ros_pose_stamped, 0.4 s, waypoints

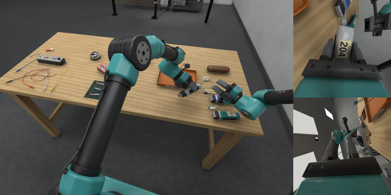R 695 -166 163, 55 83 9, -13 19 -97, 30. L 694 -45 104, -13 -83 -55, -44 -45 78, 46. Camera 45 23 718, 63 19 -76, 29 -96 0
right_pose: {position: {x: 0.6952, y: -0.1655, z: 0.1635}, orientation: {x: -0.620, y: 0.262, z: -0.134, w: 0.727}}
right_gripper: {position: 0.0299}
left_pose: {position: {x: 0.6935, y: -0.0452, z: 0.1041}, orientation: {x: 0.849, y: -0.232, z: 0.052, w: 0.472}}
left_gripper: {position: 0.0463}

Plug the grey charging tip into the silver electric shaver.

right_pose: {position: {x: 0.6951, y: -0.1655, z: 0.1635}, orientation: {x: -0.620, y: 0.262, z: -0.135, w: 0.727}}
left_pose: {position: {x: 0.6886, y: -0.0528, z: 0.0773}, orientation: {x: 0.864, y: -0.394, z: 0.115, w: 0.292}}
left_gripper: {position: 0.0306}
